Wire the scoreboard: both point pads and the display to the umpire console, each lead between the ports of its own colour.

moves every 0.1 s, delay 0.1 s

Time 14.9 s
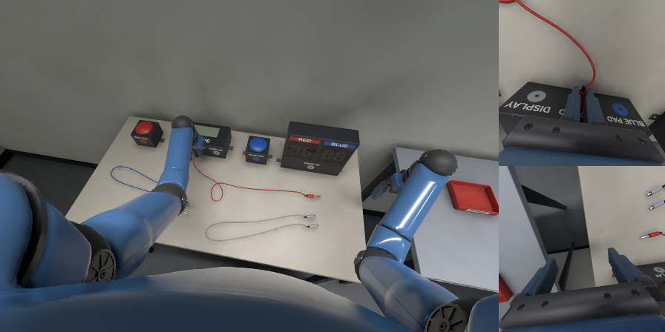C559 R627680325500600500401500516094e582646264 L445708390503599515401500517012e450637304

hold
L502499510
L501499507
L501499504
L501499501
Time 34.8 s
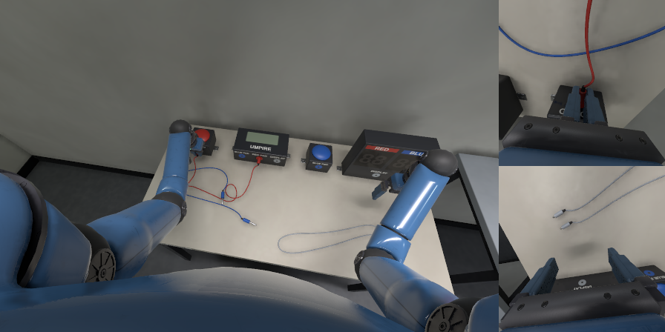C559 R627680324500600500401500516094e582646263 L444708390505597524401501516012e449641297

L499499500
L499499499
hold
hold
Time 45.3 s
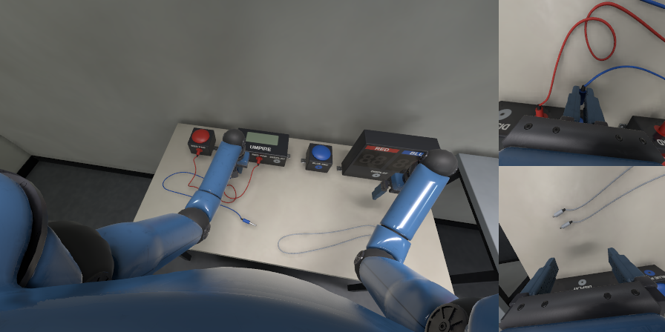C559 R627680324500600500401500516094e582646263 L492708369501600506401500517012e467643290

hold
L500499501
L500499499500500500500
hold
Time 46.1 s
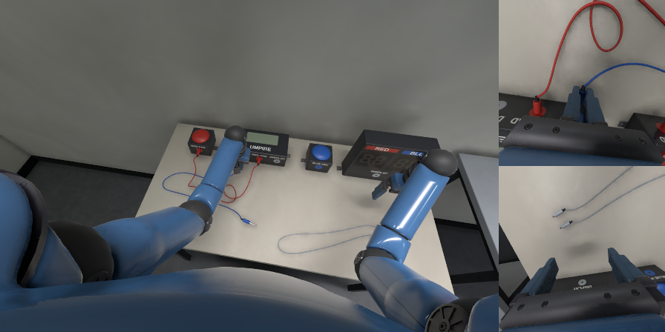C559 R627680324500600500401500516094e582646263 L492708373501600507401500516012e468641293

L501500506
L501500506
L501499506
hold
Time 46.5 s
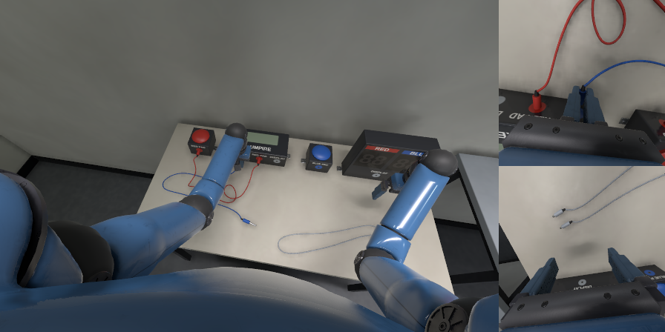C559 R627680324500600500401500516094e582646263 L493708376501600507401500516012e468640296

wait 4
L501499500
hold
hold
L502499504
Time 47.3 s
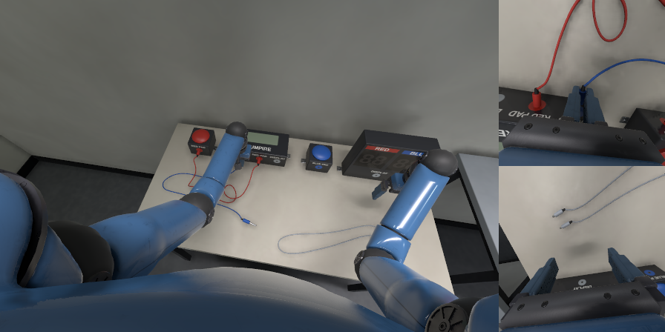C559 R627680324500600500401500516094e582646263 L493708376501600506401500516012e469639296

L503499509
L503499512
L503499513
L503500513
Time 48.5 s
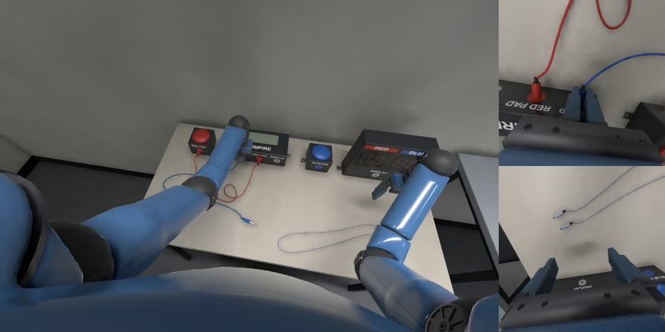C559 R627680325500600500401500516094e582646264 L494708383500600503401500516012e471633307

L502500508
L502500505
L501500501
L501499500
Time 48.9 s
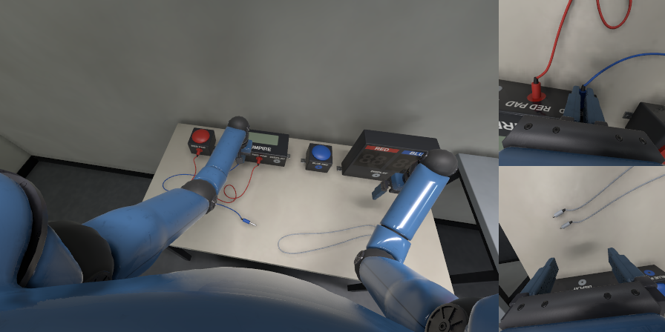C559 R627680324500600500401500516094e582646263 L494708381501600505401500516012e470635303

L501499498
hold
hold
L500499499500500500500 B500500500
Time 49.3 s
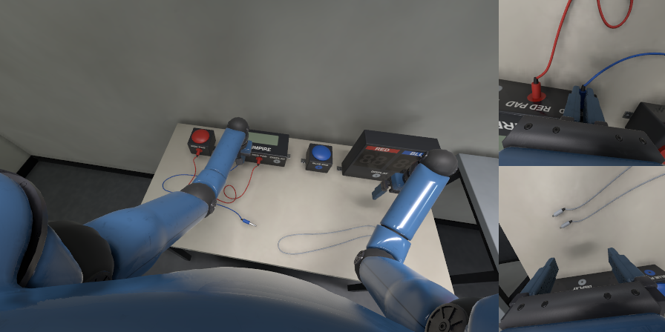C559 R627680324500600500401500516094e582646262 L494708380501600506401500516012e470636301

hold
hold
hold
hold
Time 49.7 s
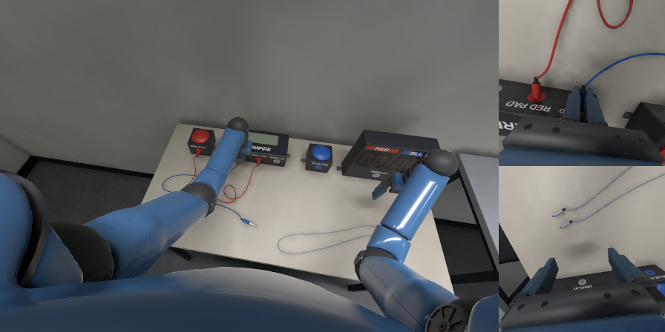C559 R627680324500600500401500516094e582646263 L494708381501600506401500516012e470635302

hold
hold
hold
L500499500500500500516
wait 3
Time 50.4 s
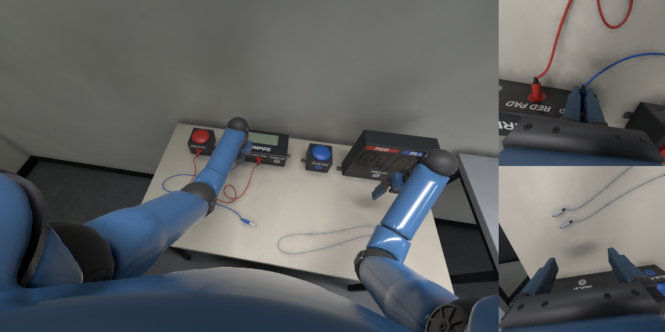C559 R627680324500600500401500516094e582646263 L494708381501600505401500516016e470635302

hold
hold
R500500500500500500467
R494500499500502500500 L500498497
R485502499501505500460 L499494494501500500500
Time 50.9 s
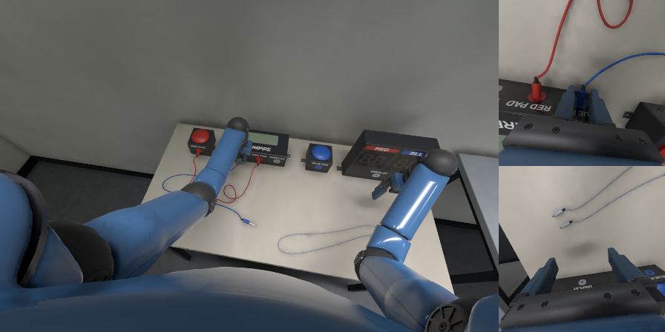C559 R626680324500600500401500517094e581646262 L494707380501600506401500516028e470636302

R471504498501511500460 L496488487
R456506496501517499460 L491480480501500500500
R445508496502521499460 L482476474502500499500
R440509496503523499464 L472475471502500499500
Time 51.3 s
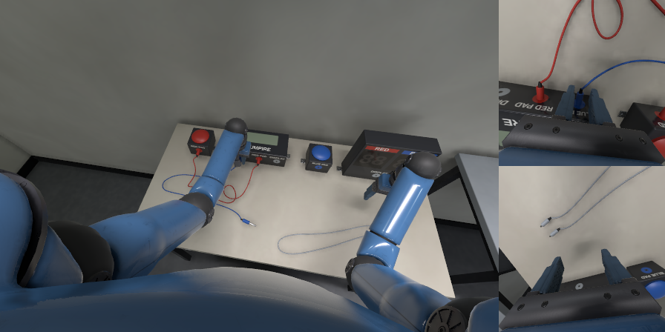C559 R608683323501600502408500540050e571650254 L490699372501600508401500516028e466643291

R439509496503524499500 L464477472502500500500
R440509496502524499500 L458480475503500500500
R440509497502524499500 L452483478503500500500
R440509497502524499500 L448486482503500499500
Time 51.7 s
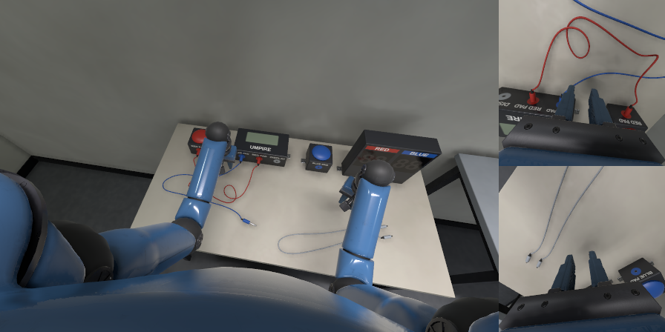C559 R581687321505600504429501570028e562652244 L472690361502599513401500516028e458649276

R440509497501524499500 L447488484504500499500
R440509497501524499500 L446490485504500500500
R439510496502525499500 L448493487503500500500
R438510496502525499500 L452495490503500500500
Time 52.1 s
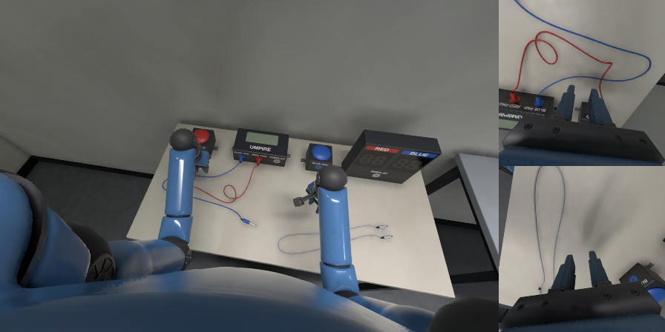C559 R554691319510599504460500592028e560653240 L448685354504598519401501516028e453652267

R439510496501525498500 L462496493
R438510496500525498500 L475498495501500500500
R438511497500525499500 L486500497501500500500
R439511496500524499500
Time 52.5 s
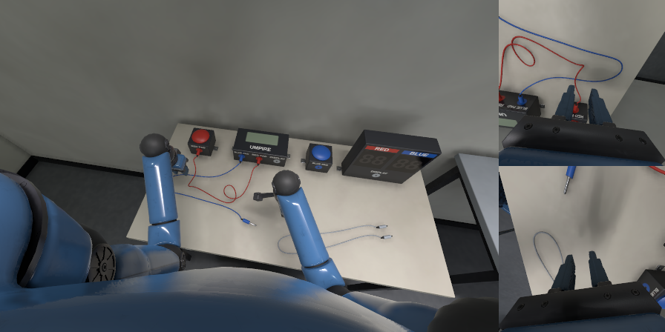C559 R530695316514599501492500600028e554652246 L437684351504598521401501516028e451652265

R441511496500523498500
R445510496500522499500
R456508497500518500500
R470506499499512500500
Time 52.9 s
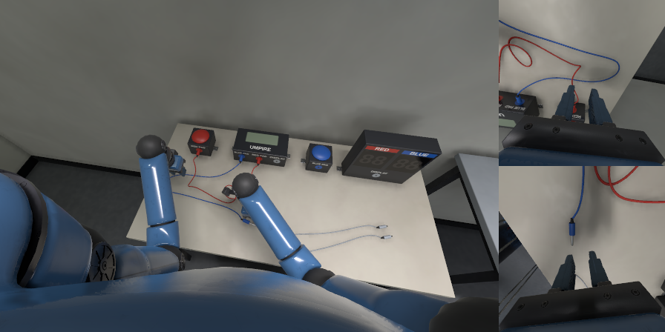C559 R506700314517599496526500597028e544649254 L436684351504598521401500516028e451652264

R484503500499506500500
hold
hold
hold
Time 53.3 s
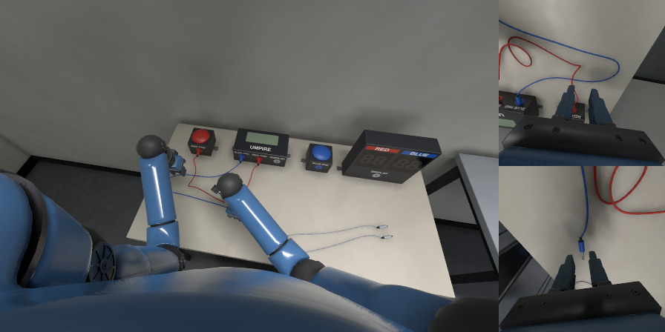C559 R500701314517598494534500594028e542648256 L436684351504598521401500516028e451652264

R500500500
R500502500500501500500
R500507500501502500500
R500514500501503500500
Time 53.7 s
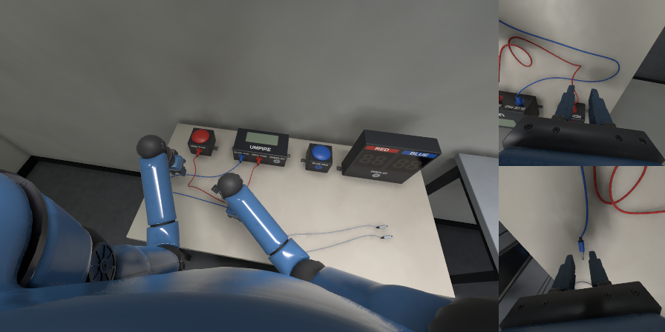C559 R500702314516598494535500594028e542648256 L436684351504598521401500516028e451652265

R501522499500504500500
R501526500500505500500
R501524500
R500519500
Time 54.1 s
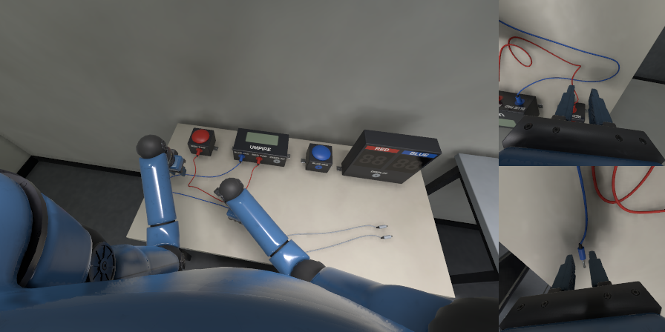C559 R500712314516598493541500591028e541648257 L436684351504598521401500516028e451652265

R500512500
R500505500
R500501500
hold
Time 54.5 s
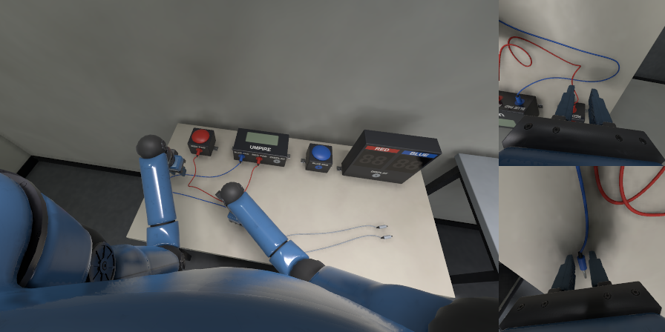C559 R500717314516598493541500591028e541648257 L436684351504598521401500516028e451652264

R500500500500501500472
hold
hold
hold
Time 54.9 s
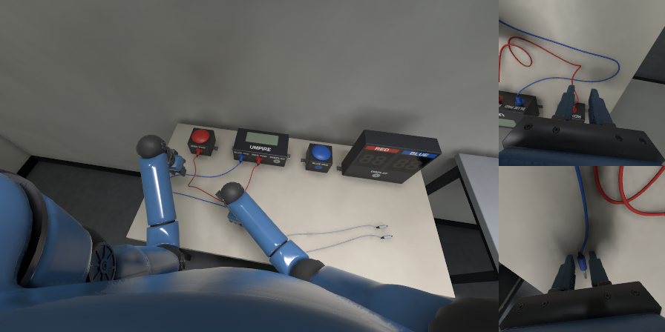C559 R500717314516598493541500591027e541648257 L436684351504598521401500516028e451652265

hold
hold
hold
hold
R501496500500499500500
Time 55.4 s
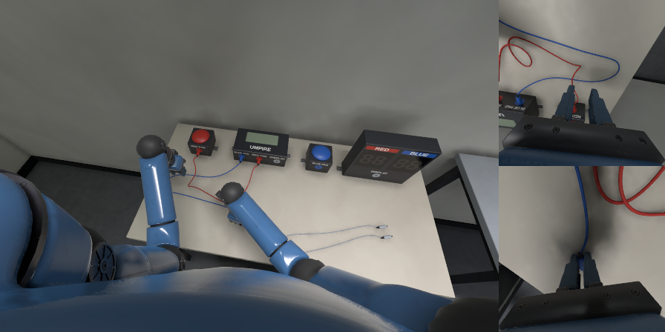C559 R500717314516598493541500591012e541648257 L436684351504598521401500516028e451652264

R503491500500497500500
R509484501500492500500
R517479503500486500500
R528479505499480500500
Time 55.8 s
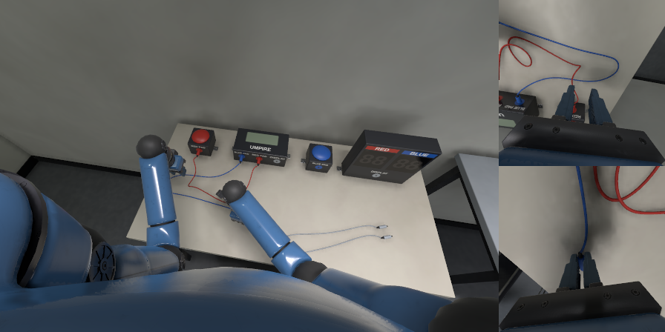C559 R504710314516599495530500596012e544649254 L436685351504598521401500516028e451652264

R537481507499476500500
R542486508500474499500
R544490509500473499500
R545494511500473499500
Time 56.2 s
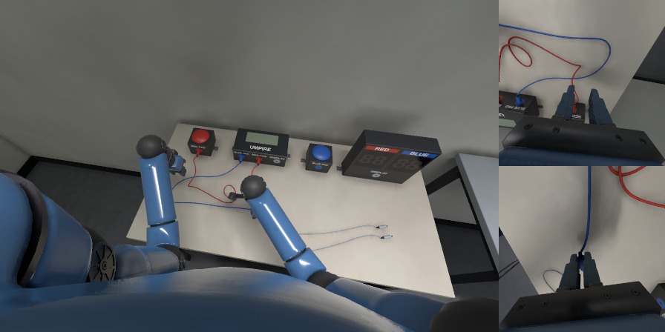C559 R522704318517599501491500600012e552651248 L436684351504598521401500516028e451652264

R544497512500473499500
R544499514501472499500
R543500515501472499500
R542502516500473499500
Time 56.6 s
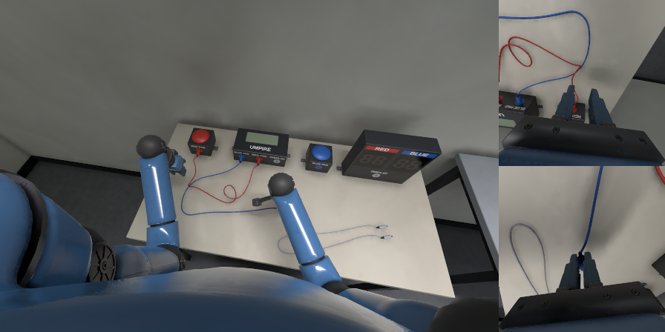C559 R542703325515598509451500587012e557652244 L436684351504598521401500516028e451652264

R541502518500473499500
R540503519500473500500
R539504522500473500500
R538505525501473499500
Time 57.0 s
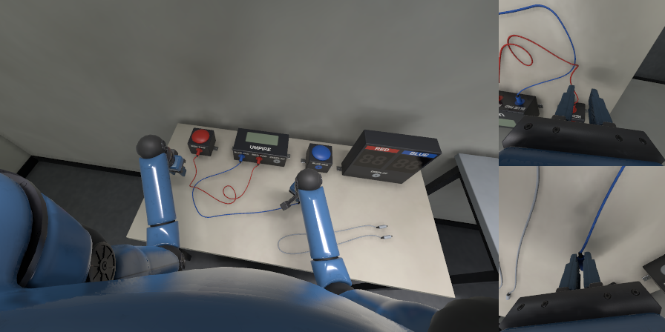C559 R560705334510598514420500560012e560652246 L436684351504598521401500516028e451652265

R535505528501473499500
R530505532500475499500
R526505535500477500500
R520504534501483500500
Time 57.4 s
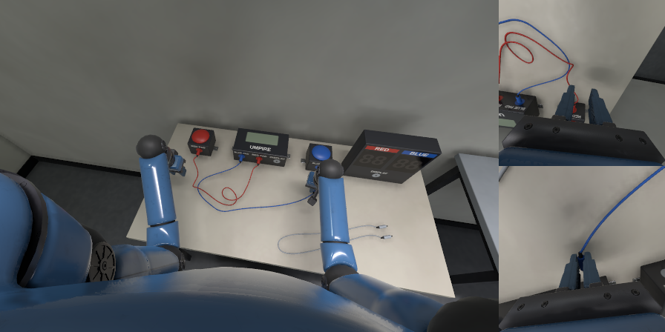C559 R575707350504598518403499522012e563650258 L436684351504598521401500516028e451652264

R514503530501489499500
R507502521
R502500511500498500500
R500499504
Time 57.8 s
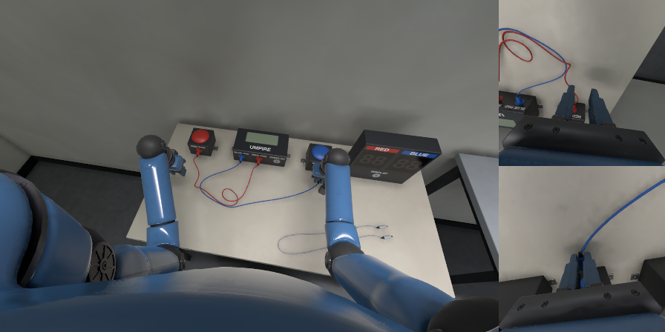C559 R577708357503598518401500515012e565646267 L436685351504598521401500516028e451652264

hold
hold
hold
R501500503
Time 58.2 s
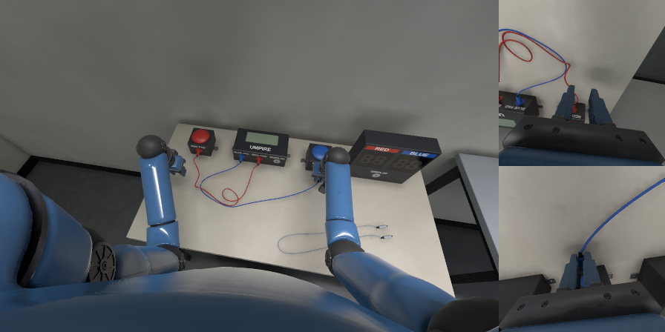C559 R577708358503598518401500515012e565646268 L436684351504598521401500516028e451652265

R502500506
R502499507
R501499507
R501500506
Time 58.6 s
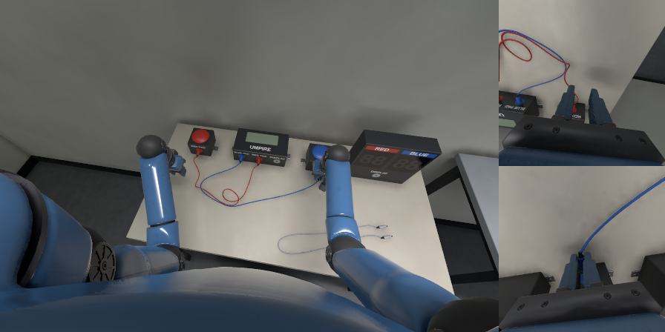C559 R578708361503598518401500515012e566645271 L436684351504598521401500516028e451652264

R501500505
hold
R500499501
hold
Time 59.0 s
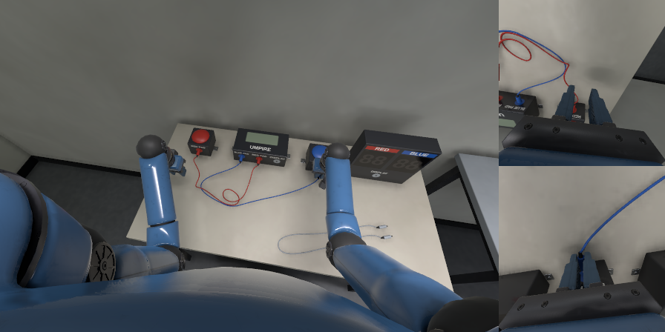C559 R578708362503598518401500515012e566644272 L436684351504598521401500516028e451652264

hold
R501500504
R502500509
R502499511
R503499512
